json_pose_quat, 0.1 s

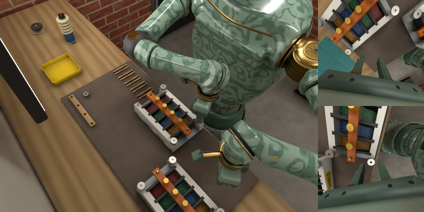R 338 95 916, 0 0 -100, -91 -41 0, 36. L 465 281 955, 0 0 -100, -79 -61 0, 36. Base. Camera 737 325 1597, -37 -43 -82, -76 65 1
{"right": {"position": [0.338, 0.095, 0.916], "rotation": [0.001, -0.839, 0.543, 0.002], "gripper": 0.036}, "left": {"position": [0.465, 0.281, 0.955], "rotation": [0.002, 0.896, -0.443, 0.001], "gripper": 0.036}, "base": [0.000, 0.000, 0.000]}

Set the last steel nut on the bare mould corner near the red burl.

{"right": {"position": [0.351, 0.073, 0.942], "rotation": [0.001, -0.875, 0.484, 0.002]}}
